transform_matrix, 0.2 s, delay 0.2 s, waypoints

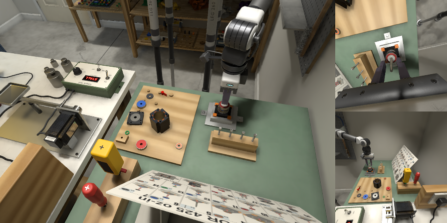R 620 278 111, -1 0 -100, -100 -1 1, 31. Base. Camera 1103 255 612, -58 -23 -78, -29 96 -7
matrix: 0.010 -1.000 -0.005 0.620 -1.000 -0.010 0.002 0.278 -0.002 0.005 -1.000 0.111; gripper: 0.031
base: 0.000 0.000 0.000

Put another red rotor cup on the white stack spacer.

matrix: 0.005 -1.000 -0.001 0.635 -1.000 -0.005 0.004 0.261 -0.004 0.001 -1.000 0.161; gripper: 0.047
